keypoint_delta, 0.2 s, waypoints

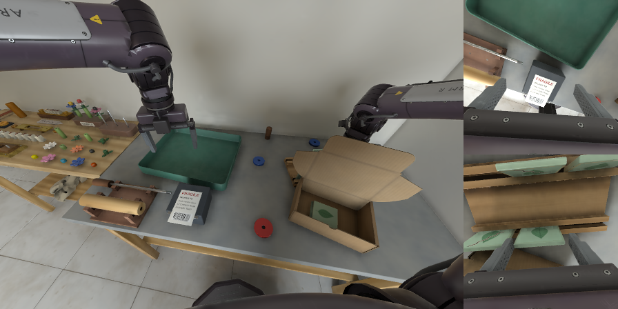R 402 459 388, 0 100 -2, 100 0 4, 89. L -171 306 344, 0 100 0, 99 0 13, 110. Base. Camera 552, 0 71 71, 100 0 0

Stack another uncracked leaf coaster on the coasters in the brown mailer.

R500503499 L500500500500500500500500500 B500500500
